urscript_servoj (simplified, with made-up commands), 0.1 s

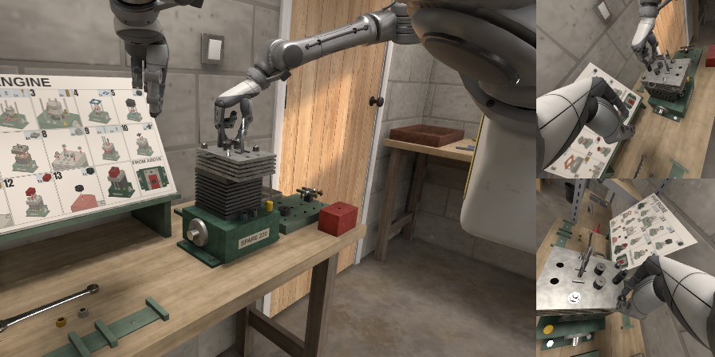R joints 95 52 -97 99 100 -33 3, 697 -70 255, 0 0 -100, 49 87 0, 4, tips 16 36 134, 17 66 135, 7 47 79, -11 44 70. L joints 109 79 -106 129 78 -39 45, 595 195 352, 0 0 -100, -81 58 0, 11, tips 15 -31 134, 16 -70 136, 7 -47 80, -11 -44 71. Torso joints 690. Base. Camera 42 512 422, 64 -71 -29, -73 -68 6
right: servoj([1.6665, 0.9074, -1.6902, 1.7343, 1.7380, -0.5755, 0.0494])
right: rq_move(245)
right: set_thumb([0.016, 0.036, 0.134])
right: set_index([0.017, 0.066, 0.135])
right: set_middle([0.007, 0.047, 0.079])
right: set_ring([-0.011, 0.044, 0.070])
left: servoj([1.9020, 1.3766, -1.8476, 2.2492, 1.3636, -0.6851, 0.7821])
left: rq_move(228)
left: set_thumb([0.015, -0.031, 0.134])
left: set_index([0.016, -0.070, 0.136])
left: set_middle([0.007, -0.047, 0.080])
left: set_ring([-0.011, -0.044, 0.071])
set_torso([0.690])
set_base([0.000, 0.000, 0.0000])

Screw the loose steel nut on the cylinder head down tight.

right: servoj([1.6623, 0.9090, -1.6774, 1.7313, 1.7567, -0.5871, 0.0208])
right: rq_move(235)
right: set_thumb([0.016, 0.032, 0.134])
right: set_index([0.017, 0.069, 0.135])
right: set_middle([0.007, 0.047, 0.080])
right: set_ring([-0.011, 0.043, 0.071])
left: servoj([1.9027, 1.3777, -1.8474, 2.2505, 1.3638, -0.6853, 0.7822])
left: set_index([0.016, -0.071, 0.136])
set_base([0.000, 0.000, 0.0002])
